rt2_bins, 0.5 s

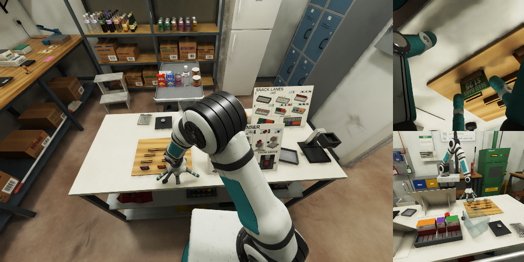R 409 322 37, 16 3 -99, 98 15 16, 97, tips 0 -56 147, 112 -37 129, 33 46 147, -33 45 147, -109 -35 133. Base. Camera 19 194 854, 65 4 -76, 7 -100 0

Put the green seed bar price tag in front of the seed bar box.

0 128 128 128 128 128 128 115 128 131 128 123 130 132 127 126 128 129 126 128 130 129 130 128 128 128
